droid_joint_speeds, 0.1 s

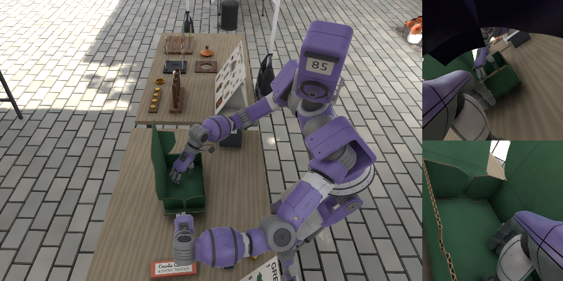R joints 55 27 -35 97 39 -69 -1, 541 -97 17, 0 -1 -100, 80 59 0, 45, tips 14 15 124, 20 76 125, 4 75 125, -13 77 122. L joints 73 31 -24 55 93 -95 -87, 552 209 76, -1 -30 -95, 2 95 -30, 59, tips 15 -10 125, 21 -84 125, 4 -84 126, -12 -85 122. Torso joints 429. Base. Camera 574 856 1108, -12 -73 -67, -99 14 1

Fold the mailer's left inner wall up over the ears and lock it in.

[0.00, 0.00, 0.00, 0.00, 0.00, 0.00, 0.00, 0.69, 0.000, 0.000, 0.000, 0.000, 0.000, 0.000, 0.000, 0.000, 0.000, 0.000, 0.000, 0.000, -0.08, -0.08, 0.01, 0.09, -0.01, 0.09, 0.06, 0.37, 0.000, 0.000, 0.000, 0.000, 0.000, 0.000, 0.000, 0.000, 0.000, 0.000, 0.000, 0.000, 0.000, 0.000, 0.000, 0.00]
